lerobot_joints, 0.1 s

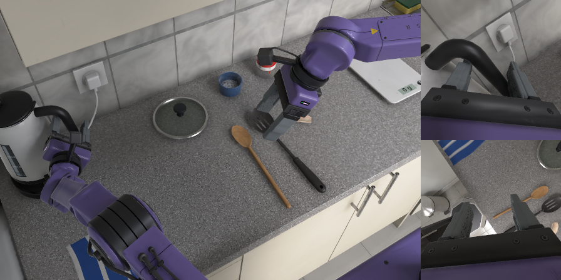R joints 138 35 62 108 112 66 -24, 474 -26 320, 18 40 -90, 91 -42 0, 66. L joints 103 15 -1 54 -68 57 163, 807 310 172, 92 -37 -8, -35 -72 -60, 60. Torso joints 842. Camera 31 367 992, 53 -31 -79, -50 -87 0
{"right_j1.pos": 138.3, "right_j2.pos": 35.0, "right_j3.pos": 61.6, "right_j4.pos": 108.2, "right_j5.pos": 111.9, "right_j6.pos": 65.9, "right_j7.pos": -23.5, "right_grip.pos": 70, "left_j1.pos": 102.9, "left_j2.pos": 15.2, "left_j3.pos": -1.4, "left_j4.pos": 53.9, "left_j5.pos": -68.2, "left_j6.pos": 56.8, "left_j7.pos": 163.3, "left_grip.pos": 64, "t1.pos": 841.9}

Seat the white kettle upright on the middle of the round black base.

{"right_j1.pos": 138.7, "right_j2.pos": 35.5, "right_j3.pos": 61.5, "right_j4.pos": 109.0, "right_j5.pos": 111.8, "right_j6.pos": 65.7, "right_j7.pos": -23.2, "right_grip.pos": 70, "left_j1.pos": 104.4, "left_j2.pos": 15.4, "left_j3.pos": -2.5, "left_j4.pos": 55.8, "left_j5.pos": -69.9, "left_j6.pos": 60.0, "left_j7.pos": 157.9, "left_grip.pos": 58, "t1.pos": 842.4}
